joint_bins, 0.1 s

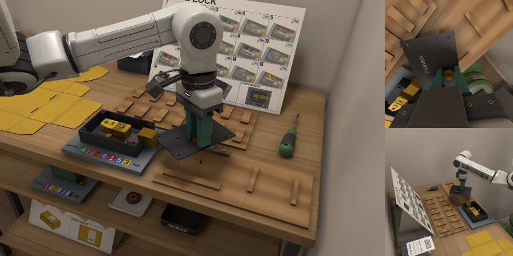R joints -61 40 97 113 -46 -100 -20, 650 -107 950, -4 -8 -100, -52 -85 9, 26. Torso joints 609. Base. Camera 155 -299 1368, 74 31 -60, 41 -91 4

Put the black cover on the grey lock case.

116 140 137 130 121 135 155 0 128 128 128 128
